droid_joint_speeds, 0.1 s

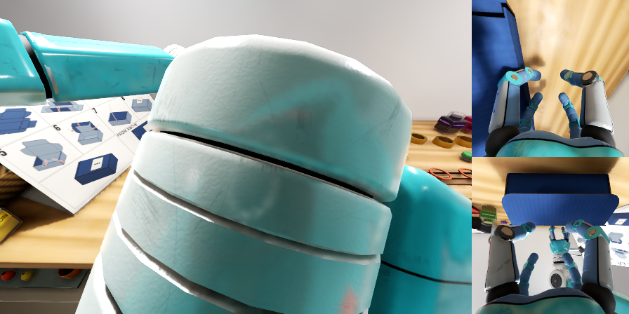R joints 26 7 -67 121 -22 -106 20, 353 -13 172, 76 3 -65, 43 73 53, 65, tips 0 -39 123, 39 0 123, 0 39 123, -39 0 123. L joints 65 5 -61 43 48 -71 -83, 581 35 76, 26 1 -96, 66 73 19, 44, tips 0 29 123, 28 0 122, 0 -28 122, -29 0 123. Torso joints 613. Base. Head -8 39. Camera 161 -12 359, 77 -11 -63, -14 -99 0

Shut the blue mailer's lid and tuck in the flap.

[-0.21, 0.12, -0.26, -0.32, -0.24, 0.40, 0.30, 0.49, 0.000, 0.000, 0.000, 0.000, 0.000, 0.000, 0.000, 0.000, 0.000, 0.000, 0.000, 0.000, 0.00, 0.00, 0.00, 0.00, 0.00, 0.00, 0.00, 0.63, 0.000, 0.000, 0.000, 0.000, 0.000, 0.000, 0.000, 0.000, 0.000, 0.000, 0.000, 0.000, 0.000, 0.000, 0.000, 0.00, 0.00, 0.00]
